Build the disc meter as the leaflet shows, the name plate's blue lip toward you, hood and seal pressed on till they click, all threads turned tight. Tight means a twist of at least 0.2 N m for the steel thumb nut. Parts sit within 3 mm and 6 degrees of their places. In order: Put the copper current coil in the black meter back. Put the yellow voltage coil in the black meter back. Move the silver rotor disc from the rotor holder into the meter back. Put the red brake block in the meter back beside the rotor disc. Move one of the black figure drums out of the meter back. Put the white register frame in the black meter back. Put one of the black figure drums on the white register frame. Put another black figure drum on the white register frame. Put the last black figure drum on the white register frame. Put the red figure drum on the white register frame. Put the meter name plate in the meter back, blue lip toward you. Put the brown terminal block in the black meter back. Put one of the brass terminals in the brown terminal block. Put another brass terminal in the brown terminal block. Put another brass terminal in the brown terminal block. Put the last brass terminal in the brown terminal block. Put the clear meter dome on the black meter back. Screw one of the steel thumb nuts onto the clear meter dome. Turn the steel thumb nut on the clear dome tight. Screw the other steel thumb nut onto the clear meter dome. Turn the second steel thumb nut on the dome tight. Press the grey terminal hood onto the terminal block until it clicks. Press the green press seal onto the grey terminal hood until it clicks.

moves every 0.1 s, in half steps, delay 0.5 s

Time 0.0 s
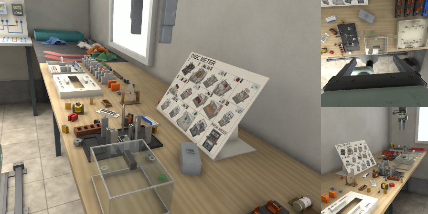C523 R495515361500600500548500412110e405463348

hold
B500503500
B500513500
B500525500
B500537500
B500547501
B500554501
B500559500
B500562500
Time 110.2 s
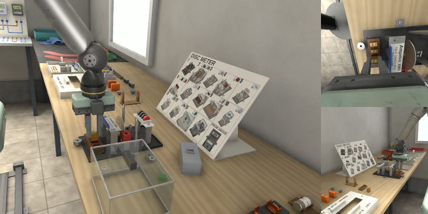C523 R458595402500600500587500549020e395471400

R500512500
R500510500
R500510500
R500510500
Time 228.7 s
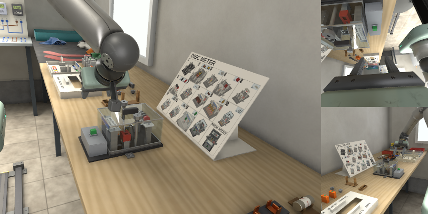C523 R459561404465570562413500451060e404476394

hold
hold
hold
hold
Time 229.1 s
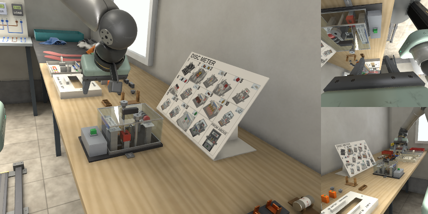C523 R460559404468577555413500451060e401474396

hold
hold
hold
hold
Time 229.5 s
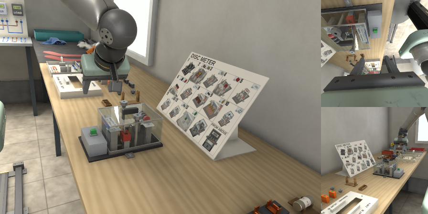C523 R460559404468577555413500451060e401474396

hold
hold
hold
hold
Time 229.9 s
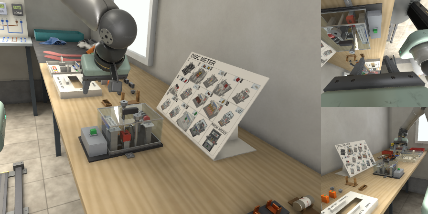C523 R460559404468577555413500451060e401474396

done
